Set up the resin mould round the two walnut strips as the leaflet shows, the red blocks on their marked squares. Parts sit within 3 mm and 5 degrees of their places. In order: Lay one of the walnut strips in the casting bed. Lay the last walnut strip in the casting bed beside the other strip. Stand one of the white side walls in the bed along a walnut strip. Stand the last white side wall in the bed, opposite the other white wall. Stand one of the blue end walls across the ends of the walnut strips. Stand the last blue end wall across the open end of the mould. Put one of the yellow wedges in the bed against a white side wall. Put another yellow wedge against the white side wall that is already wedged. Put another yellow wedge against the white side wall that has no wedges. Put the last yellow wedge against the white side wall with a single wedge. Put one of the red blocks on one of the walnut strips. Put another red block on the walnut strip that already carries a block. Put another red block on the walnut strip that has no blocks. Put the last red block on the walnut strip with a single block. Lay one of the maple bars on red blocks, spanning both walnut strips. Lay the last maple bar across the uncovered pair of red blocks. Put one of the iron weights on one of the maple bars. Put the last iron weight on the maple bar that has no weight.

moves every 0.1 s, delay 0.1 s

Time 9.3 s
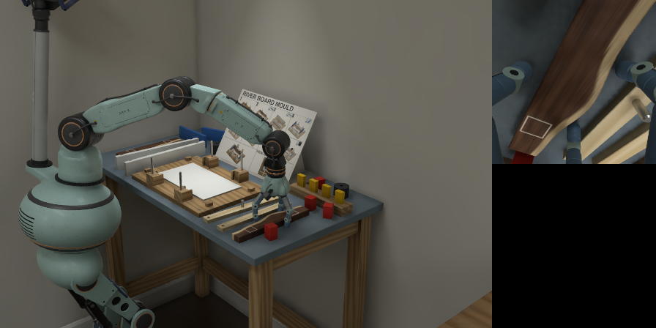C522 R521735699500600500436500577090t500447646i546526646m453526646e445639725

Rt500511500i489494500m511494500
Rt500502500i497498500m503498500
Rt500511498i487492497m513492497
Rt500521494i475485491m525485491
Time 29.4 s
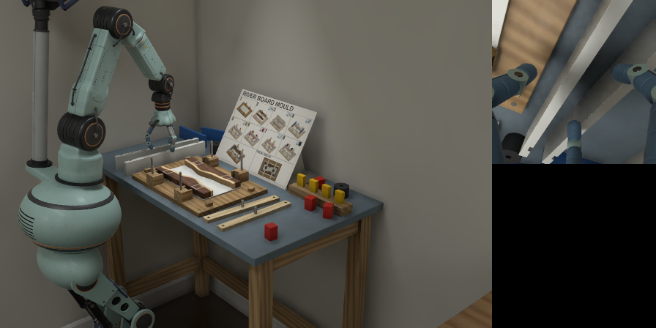C522 R418719825500600500436500577087t500448647i545526646m456526646e387592776

hold
R501504500t500512500i490494500m510493500
R501509500
R500512500t500512500i490494500m510494500
R500513501t500512500i490494500m510494500
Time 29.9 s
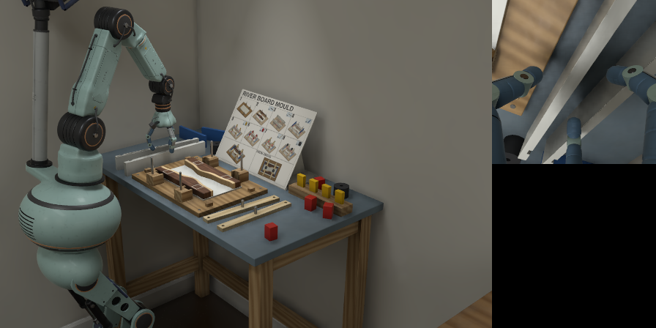C522 R418722825500600500436500577067t500459647i537521646m464521646e388593778

R500511500t500512500i490494500m510494500
R500509500t500513500i490494500m510494500
Rt500513500i490494500m510494500
Rt500513500i490494500m510494500
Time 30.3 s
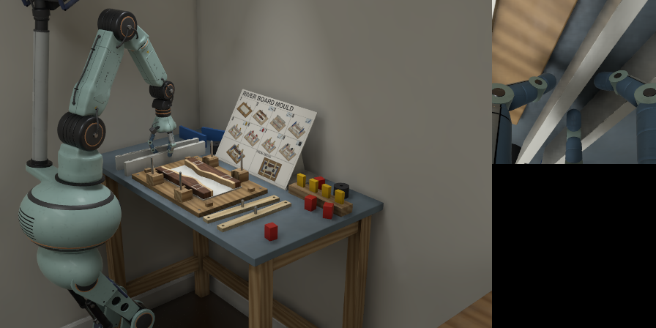C522 R418726825500600500436500577040t500474647i526515647m475514646e390595781

R500500500i490494500m510494500
Rt500502499i494497500m505497500
Rt500510494i489493493m511493493
Rt500522487i479487484m522487484
